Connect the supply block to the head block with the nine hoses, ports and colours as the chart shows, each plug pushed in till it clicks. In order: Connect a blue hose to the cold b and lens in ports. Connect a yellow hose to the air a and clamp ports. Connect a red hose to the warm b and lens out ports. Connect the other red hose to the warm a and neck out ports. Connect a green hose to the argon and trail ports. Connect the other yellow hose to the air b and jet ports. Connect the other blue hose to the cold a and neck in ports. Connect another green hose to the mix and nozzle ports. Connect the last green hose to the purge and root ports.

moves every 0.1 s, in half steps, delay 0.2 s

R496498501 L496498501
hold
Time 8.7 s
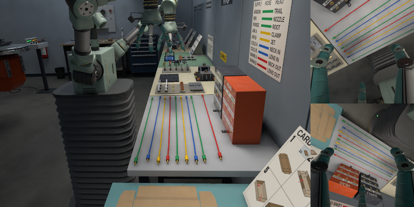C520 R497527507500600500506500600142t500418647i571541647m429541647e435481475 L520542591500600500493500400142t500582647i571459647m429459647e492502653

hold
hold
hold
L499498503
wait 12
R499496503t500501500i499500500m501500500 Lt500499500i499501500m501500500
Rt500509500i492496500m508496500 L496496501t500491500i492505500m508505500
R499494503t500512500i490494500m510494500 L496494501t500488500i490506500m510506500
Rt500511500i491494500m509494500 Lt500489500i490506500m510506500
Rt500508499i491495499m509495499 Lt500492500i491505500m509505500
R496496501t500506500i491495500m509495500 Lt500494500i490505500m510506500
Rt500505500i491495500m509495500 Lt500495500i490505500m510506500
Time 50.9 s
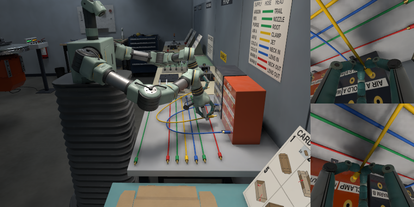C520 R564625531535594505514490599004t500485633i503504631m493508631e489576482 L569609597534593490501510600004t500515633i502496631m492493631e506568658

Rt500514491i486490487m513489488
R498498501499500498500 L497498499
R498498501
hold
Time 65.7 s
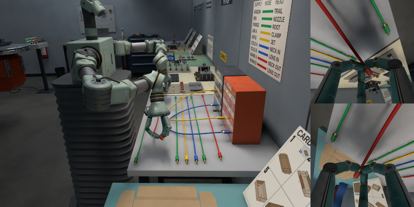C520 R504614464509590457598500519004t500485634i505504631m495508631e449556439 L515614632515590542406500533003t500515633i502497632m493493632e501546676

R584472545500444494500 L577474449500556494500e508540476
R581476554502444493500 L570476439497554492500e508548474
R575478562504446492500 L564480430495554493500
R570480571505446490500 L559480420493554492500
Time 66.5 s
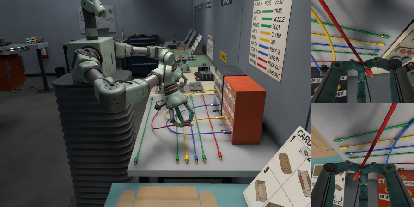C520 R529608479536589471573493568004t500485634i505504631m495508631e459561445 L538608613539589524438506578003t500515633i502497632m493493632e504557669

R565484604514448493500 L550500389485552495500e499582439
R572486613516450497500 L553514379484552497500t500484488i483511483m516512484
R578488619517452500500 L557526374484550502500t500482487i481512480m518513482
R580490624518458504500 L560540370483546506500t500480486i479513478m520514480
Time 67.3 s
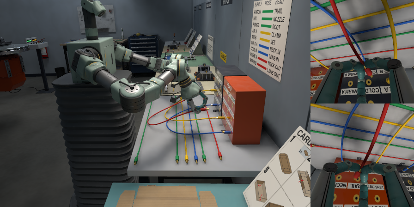C520 R551605512544590506532478592004t500485634i505504631m495508631e475568459 L555613576542590488484521596003t500514634i502497632m493493632e505577649

R567520587513478506500t500516489i485491487m514487486 L554562407490526508500t500480485
R556528561508486504500 L544556433493516505500
R539530539t500518487i483490484m516486483 L534546458
R524522521t500519485i481489481m518485481 L520530478497504499500
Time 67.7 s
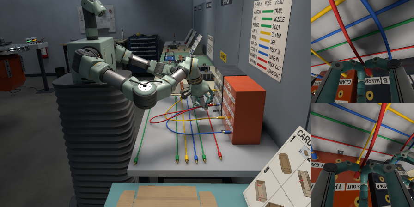C520 R562607528538591519519472594004t500485634i505504631m495508631e486569472 L564622559534591476499526597003t500514634i502497632m493493632e505581633

R510512511t500516489i485491487m514487486
Rt500515489i486491487m513487487 Lt500484488i482512482m517513484
Lt500485489i484511485m515511486
hold
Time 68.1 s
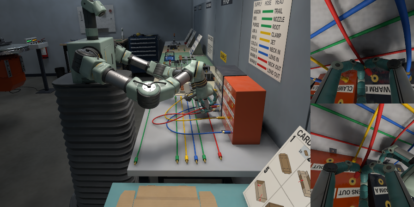C520 R567611532537591521517471594004t500486634i505504631m495508631e489571478 L568627555533591474501527596003t500514634i502497632m493493632e504582626

hold
R506496500 L508496504
R514494497 L517496507
R522494496 L525496506
R525496500 L527496503
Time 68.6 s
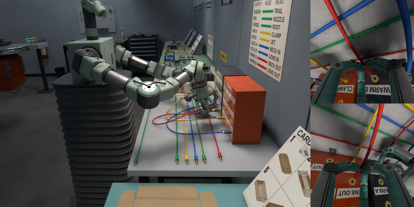C520 R567611532537591521517471594004t500485634i505503631m495508631e489572479 L568628555533591474501527596003t500515634i502497632m493493632e504582626

R524498502 L523498500
R522498503 L520500497
R518498502 L516500497
R516498503 L514498497499500498500
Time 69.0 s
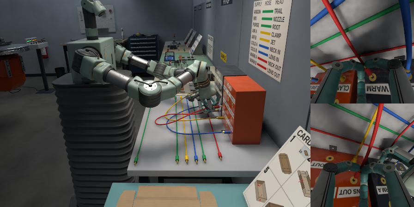C520 R571611531537591521517471594004t500485634i505503631m495508631e491571481 L572628555533591474501527596003t500515634i502497632m493493632e505580623

R510496503501502496500 L508494499499500496500
R506492500501504491500 L505490502499498492500
R504490501502508487500t500516488i485491486m514487486 L504488505498498488500
R506488498503508484500t500518487i483490484m516486484 L505486507497496486500t500484489i483511484m516512485
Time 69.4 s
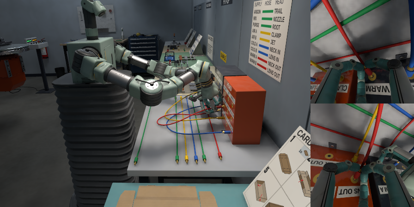C520 R573611531537591521517471594004t500485634i505503631m495508631e492571483 L575628554533590474502527596003t500515634i502497632m493493632e505579621

R508488497502510482500t500520485i481489481m518485481 L505484507498496484500t500482487i481513481m518513483
R508486497502510480500i480488480m518484479 L505484507498496484500t500481485i480514478m519514480
R510488499501510478500e488524496 L508488506498496482500t500480485i479514477m520515479
R510490499500510477500m518484480 L510490505498494482500t500480484
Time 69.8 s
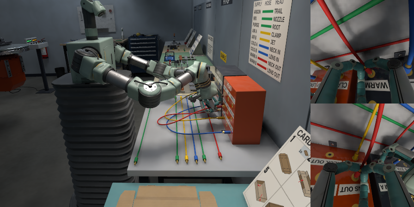C520 R574610531543588521519469593004t500485634i505503631m496508631e490572481 L575627555539588473502528596003t500515634i502497632m493493632e505580623

R511492500500510477500t500521484 L511492502497494480500
R515492499500508477500 L511492502497494480500
R525492498500506481500 L522492503498496484500
R533492497 L530494502
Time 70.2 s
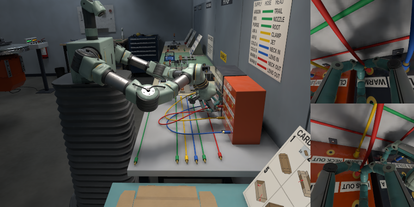C520 R575610531553583519520467592003t500485634i505503631m496508631e488576480 L576626555547584474502529596003t500515634i502497632m493493632e504582625

R533492497 L532494501
hold
R521492499i480489481 L518494502
R516494498 L514494504t500479484
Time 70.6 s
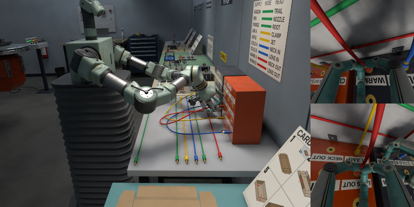C520 R577610531559579517520465592003t500485634i505503631m497507631e487578480 L578626555552581474502529596003t500515634i502497632m493493632e504583625

R508494499 L506494504
R500494500 L499494504
R496494499 L493494505
R494494500 L491492505
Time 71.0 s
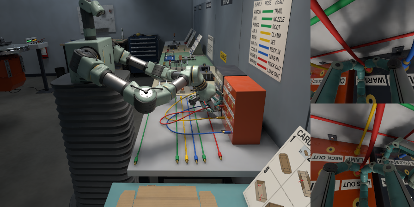C520 R577609531559579517520465591003t500485634i505503631m497507631e487578481 L578626555553581474502529596003t500515634i502497632m493493632e504583625

hold
hold
hold
hold
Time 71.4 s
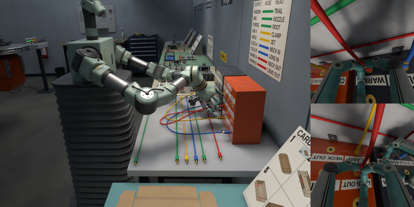C520 R577609531560578517520465592003t500485634i505503631m496508631e487578479 L578626555553581474502529596003t500515634i502497632m493493632e504584626

Rm518486480 L497494503
R499494503t500514489i488493488m511490487 L499494503t500485488i487509485m513511485
R501494502t500502496i502502497m497498496 L501494502t500497495i504499496m499503495
Rt500493498i513508501m486505501 Lt500507499i516492500m488496500
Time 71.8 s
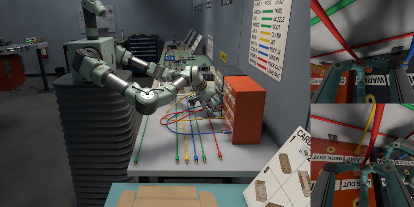C520 R576609531560578517520465592003t500485634i505503631m496508631e487578479 L578626555553581474502529596003t500515634i502497632m493493632e503584627

Rt500491499i516509502m485505502 Lt500509500i519491501m487496501
R499494503t500491500i516509504m487504503 L497494503t500509501i518491503m488496503
R491486499t500496500i507504502m491502502 L489486506t500504499i508496501m493498501
R483472495m491501502 L484474510t500500499i502499500m494498501
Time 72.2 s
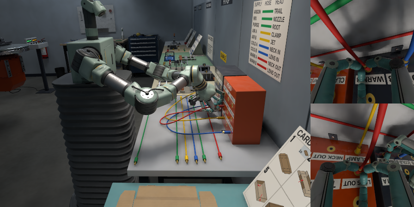C520 R577609531560578517520465592019t500480632i514508631m488510631e487578479 L578625555553581474502529596019t500520633i513492631m486491631e503584626

R470458494498496505500t500501500i499499500m491501502 L471460514501500504500i499501500
R458450489495494510500m492501502 L461450520503500508500m497499501
R447450481490492519500m497500501 L452440532505494515500m501500500
R443456469486496526500m502500500 L449432548509488518500
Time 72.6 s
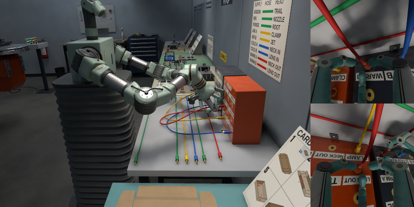C520 R575606530560578517519465592032t500476632i521512633m480511632e486577477 L576623556553581474502529596032t500524633i521488632m479488633e504584628

R451474452486510526500 L459430565509476520500
R463494439487526524500m503500500 L474432581510464518500
R477510428490538519500 L488436593510456516500
R485518421491546516500 L497438599509452514500
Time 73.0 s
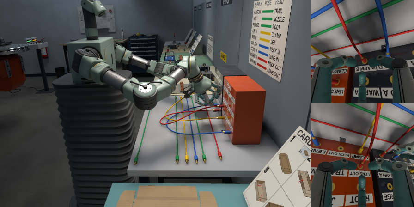C520 R567600526551585514521472594032t500477633i520511632m478512633e487570473 L570614562548585479496526596031t500523633i520489632m480488633e505580633

R486522420492548513500 L499440600508450512500
R488522417492550513500 L501440599510450511500
R488522417493550511500 L502446601510450511500
R488522419493550511500 L504454601508452510500
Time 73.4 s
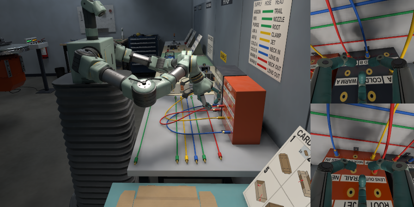C520 R564603514545589500542480588031t500477633i520511632m480512633e486566470 L568605576545589494472521594031t500523633i520489632m480488633e508573638

R490522419495550510500 L506468602508452510500
R492522418496550512500 L508480601506450511500
R496522417496552512500 L513496602506450511500
R496522417498552511500 L515510601504450511500
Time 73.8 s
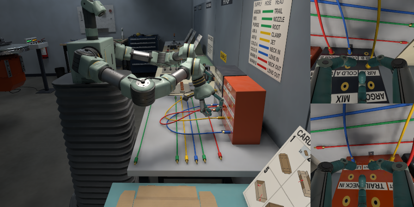C520 R563607501538592486564485575031t500477633i520511632m480512633e485565468 L569599591540592508448515584031t500523633i520489632m480488633e510565643

R498522416498552511500 L518526600503450509500
R498522416500550511500 L520540599501450510500
R500522415500550511500 L522552598501450510500
R500522417501550508500 L525558599500450511500
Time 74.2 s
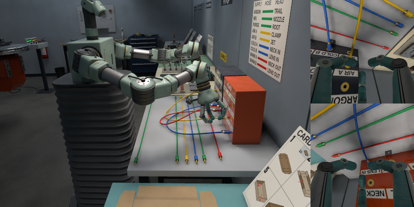C520 R562611488527593476582491556031t500477633i520511632m480512633e485564468 L571599606531593520428509569031t500523633i520489632m480488633e510561648

R500522417501550508500 L525560599499450509500
R501522419501550508500 L524560598501452508500
R500518423501546508500 L521556590500456506500
R499516432501542508500 L517550579500462506500
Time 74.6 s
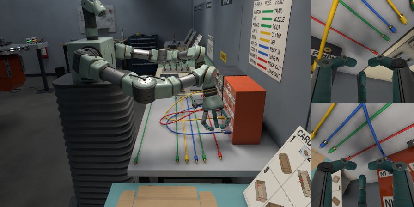C520 R563615475515595471594495533031t500477633i520511632m480512633e487563470 L575608621519595526412505548031t500523633i520489632m480488633e509562650

R498512448500532506500 L512538564499468504500
R497508463499524504500 L507526549501476504500
R496504478 L502514531
R496500489500508500500
